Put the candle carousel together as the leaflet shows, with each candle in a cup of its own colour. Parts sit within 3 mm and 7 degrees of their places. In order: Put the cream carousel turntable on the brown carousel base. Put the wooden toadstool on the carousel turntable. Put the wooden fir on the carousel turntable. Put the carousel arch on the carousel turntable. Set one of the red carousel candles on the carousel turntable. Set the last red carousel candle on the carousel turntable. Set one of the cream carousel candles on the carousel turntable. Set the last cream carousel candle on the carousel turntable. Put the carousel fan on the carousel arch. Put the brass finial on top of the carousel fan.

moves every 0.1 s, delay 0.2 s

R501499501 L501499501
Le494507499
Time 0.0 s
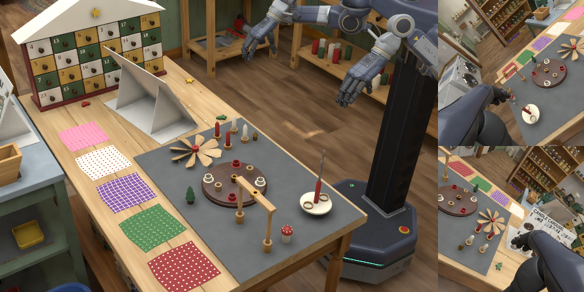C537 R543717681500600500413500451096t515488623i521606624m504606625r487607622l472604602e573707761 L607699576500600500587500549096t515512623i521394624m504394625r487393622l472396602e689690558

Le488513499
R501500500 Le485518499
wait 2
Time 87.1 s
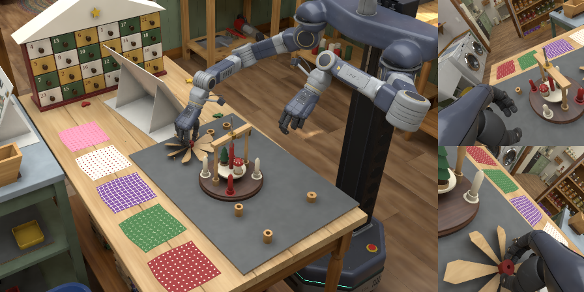C537 R475779630501600499438500421020t515528624i524563626m506563625r490540564l479540558e529734719 L560731580488599512568500573027t515474625i524433625m507433625r490460566l478461560e631684531

R501448500m500492497r500500497l501501498e488475499
R501448500t501515496r500500497l501501498e488474497
R501449500i499491497r500500497l500501498e489473497
R502449499t501516495l500500498e489473494
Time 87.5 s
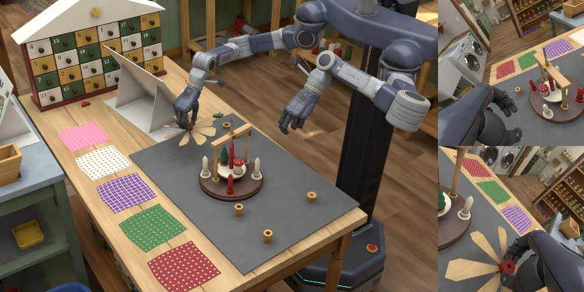C537 R475761630500600499438500421020t516529624i524563626m506563625r490540561l479540556e526726720 L560731580488599512568500573027t515474625i524433625m507433625r490460566l478461560e631684531

R506450495t501517495m500492497r500501497l500500498e489472491
R510452490l500501498e489471487
R517457482i498491497e490474484
R523463476t501518495m500491497r499501499l500501499e490476478
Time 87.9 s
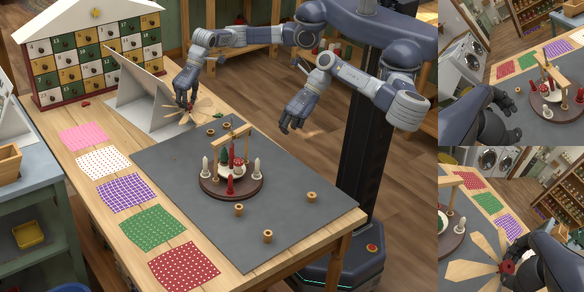C537 R477736629501600499438500421019t515528624i524562625m506563625r490540558l479541553e520710717 L560731580488599512568500573027t515474625i524433625m507433625r490460566l478461560e631684531

R528470471r499501499e491478475
R530475467t502519494r500502499l500500499e492478473
R531478466i498490497
R532480466
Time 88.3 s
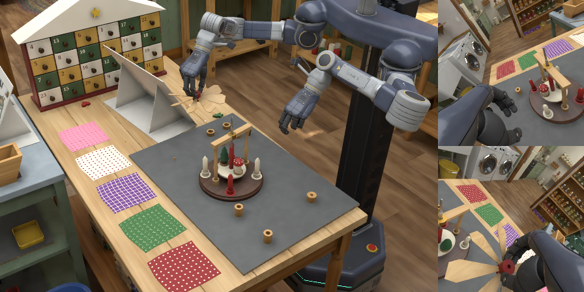C537 R487720617501600499438500421019t515528624i524562625m506563625r490541556l478542552e516700707 L560731580488599511568500573027t515474625i524433625m507433625r490460566l478461560e631684531

R533481465t502520494m500490496
R533485464e499483464
R532493464e501486465
R530502465e503491464 L501500501
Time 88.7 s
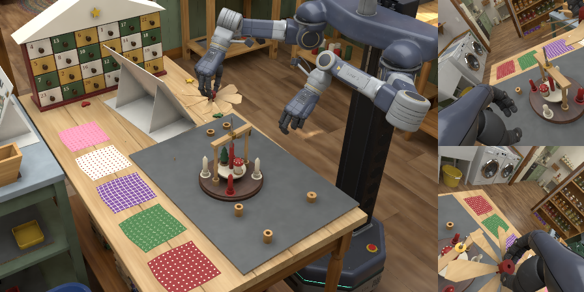C537 R501712601501600499438500421019t515529624i524563625m506563625r490543556l478542551e514692692 L560731580488599511568500573027t515474625i524433625m507433625r490460566l478461560e631684531

R525508471
R518509480
R509506490
R503502498
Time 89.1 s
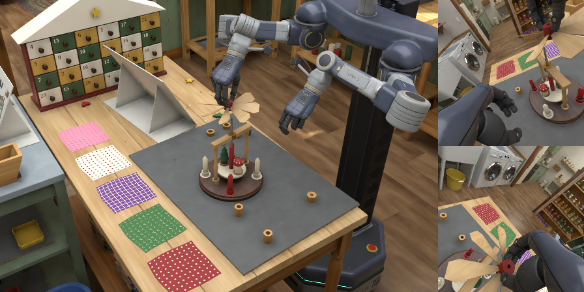C537 R512713586501600500438500421019t515529624i524563625m507563625r490543556l478542551e515690679 L560732580488599512568500573027t515474625i524433625m507433625r490460566l478461560e631684531

hold
hold
hold
hold
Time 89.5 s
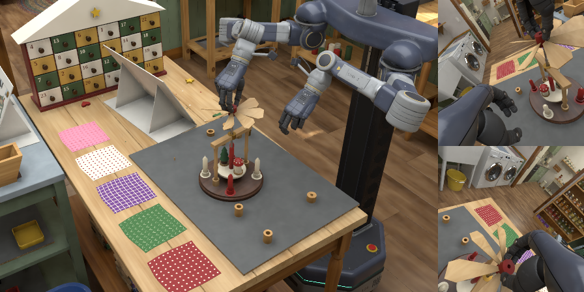C537 R514714585501600499438500421019t515529624i524563625m507563625r490543556l478542551e515691679 L560731580488599512568500573027t515474625i524433625m507433625r490460566l478461560e631684531

R501500501499500501500
R501502502498500501500
R501507502498500501500
R502512501
R501517501499501500500
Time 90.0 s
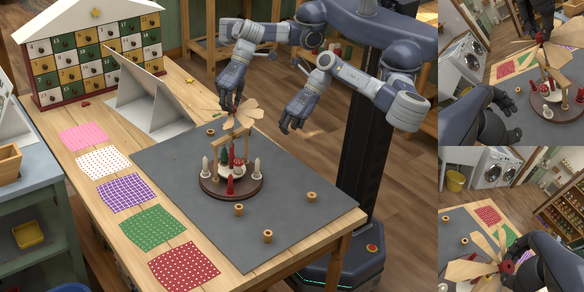C537 R514715585500600497438498421019t515529624i524563625m507563625r490543556l478542551e515692680 L560731580488599512568500573027t515474625i524433625m507433625r490460566l478461560e631684531

R500520501e499509503
R501521501
R501519501
R501511501
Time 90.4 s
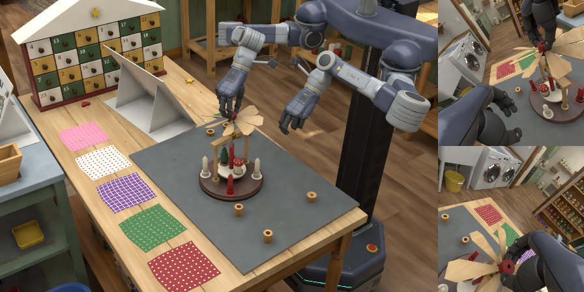C537 R514723585499600497438497422019t515529624i524563625m507563625r490543556l478542551e514697681 L560731580488599512568500573027t515474625i524433625m507433625r490460566l478461560e631684531

R501503501
hold
hold
Rt502515496i499492498m499492497
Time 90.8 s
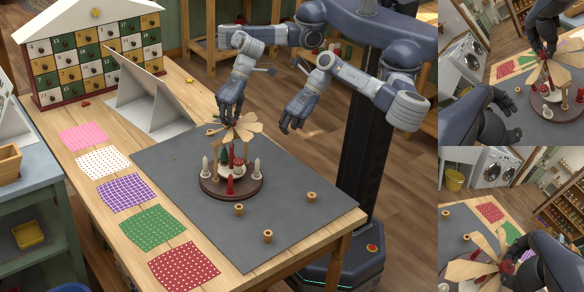C537 R514728585499600496438497422019t515529624i524563625m507563625r490543556l478542551e514699682 L560731580488599512568500573027t515474625i524433625m507433625r490460566l478461560e631684531

R500499501t501505499i500497499m500497499
Rt500499500i500501500m500501500
Rt500498500i500502500m501502500
Rt500497500i499504500m500504500
R501497501t500496500i499504500m500504500
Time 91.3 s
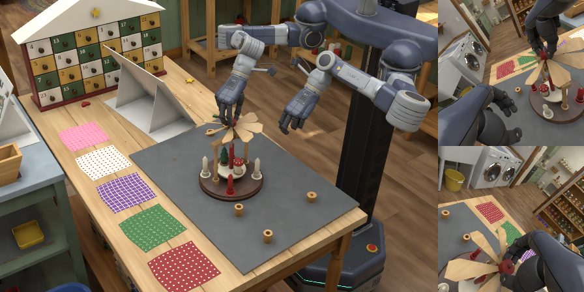C537 R514728585499600496438497422021t516527625i525563626m506563626r490543556l478542551e514699682 L560731580488599512568500573027t515474625i524433625m507433625r490460566l478461560e631684531

R498486504t500492500i499509500m500510500r500500503l500498504
R495475510500499500500t499495500m500507500r500499504l500499503
R488475523500498500500r500498507l501498506e499490518
R484482536500497500500r500499504e498498534
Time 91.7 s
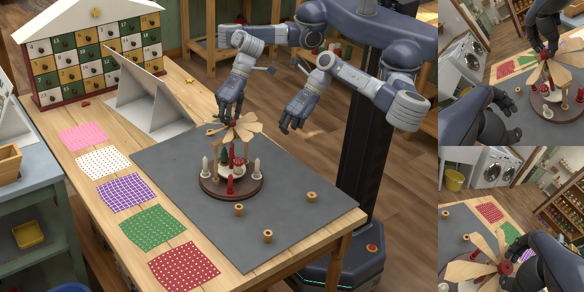C537 R513724586499600496438497422035t516521625i523571626m507571626r490543557l478540553e514697683 L560731580488599512568500573027t515474625i524433625m507433625r490460566l478461560e631684531

R495493545500492499500r499500504l500500503e500509543
R509503548500487498500r500500502l500500502e503517545
R516509547501484498500r500500502l500500502e506524544
R519511545501483499500r500500502e510523542
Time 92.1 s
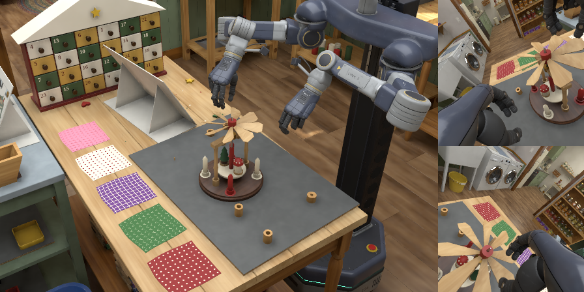C537 R510718602500600496446497416039t515520624i523574626m507574626r490541563l478540557e515699701 L560732580488599512568500573027t515474625i524433625m507433625r490460566l478461560e631684531

R520516543501483499500r500500502
R519520541501483498500r500499501
R517526539501483498500r500499501
R516531537501483498500
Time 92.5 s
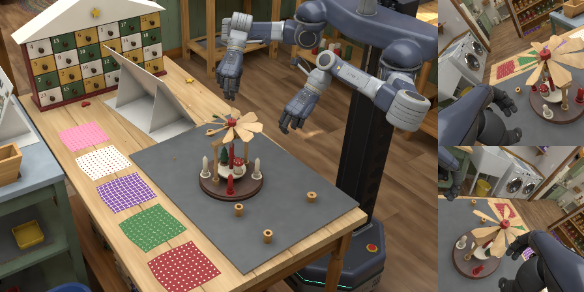C537 R518724622503600497468498405039t515520624i523574626m507574626r490541566l478539559e521712719 L560731580488599512568500573027t515474625i524433625m507433625r490460566l478461560e631684531

R515534534501483498500e527534528
R515536532501483498500e529532524
R514537531501484498500e531531521
R513538530501484498500e532529517
